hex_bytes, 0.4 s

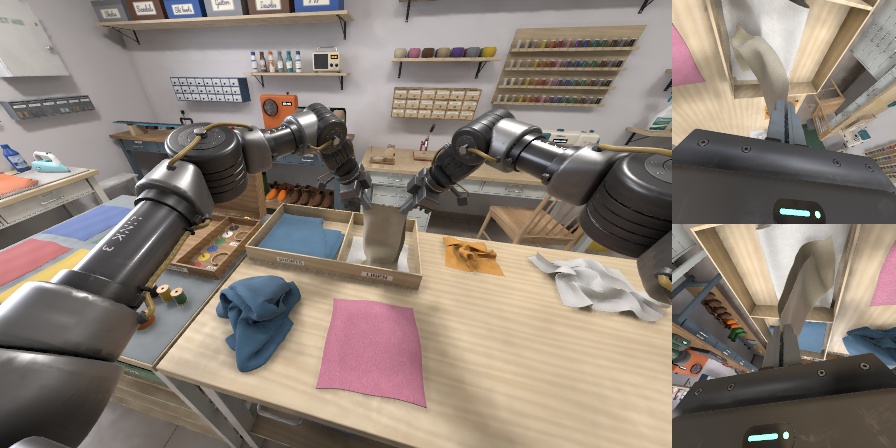R 202 342 571, -34 85 41, -21 36 -91, 2. L 97 342 597, 49 85 22, 22 -36 91, 2. Base. Camera 1450, 0 57 82, 100 0 0

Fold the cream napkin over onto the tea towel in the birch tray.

89676B93F90B80E774FF289289993C6F97FB886FFF800800800
